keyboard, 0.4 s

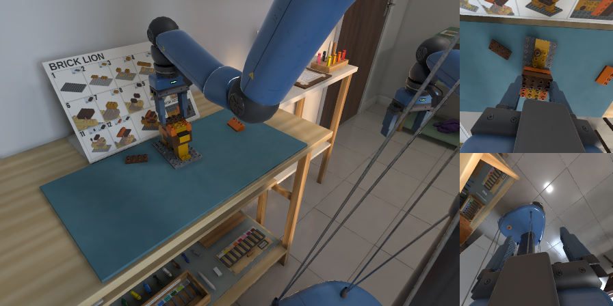R 510 434 737, 0 100 0, 98 0 21, 94. L -156 404 747, 0 100 0, 80 0 60, 56. Camera 539, 1 58 81, 100 -2 0

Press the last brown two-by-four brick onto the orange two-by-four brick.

L> f8 x10
